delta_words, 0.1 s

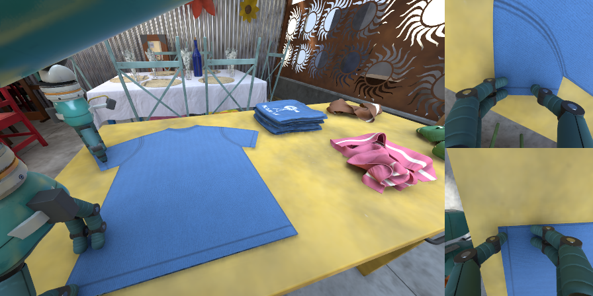R -192 239 73, -2 100 0, -25 0 97, 37, tips 0 -28 145, 12 27 147, -12 27 147. L -334 240 324, 0 100 0, 71 0 -70, 37, tips 0 28 145, 12 -26 146, -12 -26 146. Base. Head 0 35. Camera 1058, 0 57 82, 100 0 0

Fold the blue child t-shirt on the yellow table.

R down 1 away 1 tipaway 0 close 8t500504500i500495500m500496500 L down 6 near 1 tipaway 0 close 6t500496500i500504501m500503500 B500500500
